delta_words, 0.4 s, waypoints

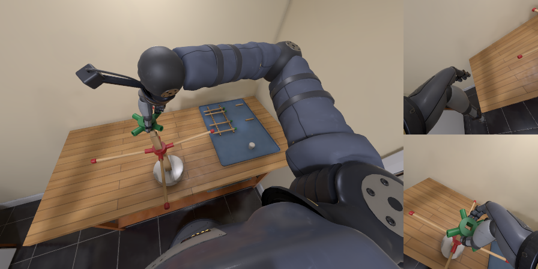R -163 292 286, -26 96 -10, -34 1 94, 46, tips 17 14 125, 21 76 126, 4 75 126, -10 40 66, -21 39 60. L -519 272 48, 0 100 0, 42 0 -91, 96, tips 15 12 123, 21 -106 124, 4 -106 125, -13 -107 122, -28 -104 102. Base. Camera 666, 0 78 62, 100 0 0

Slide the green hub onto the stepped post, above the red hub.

R down 15 away 1 tipaway 1 tipright 1 close 15t500510499i500496500m500494499r500500500l500500500 L right 0 B500500500
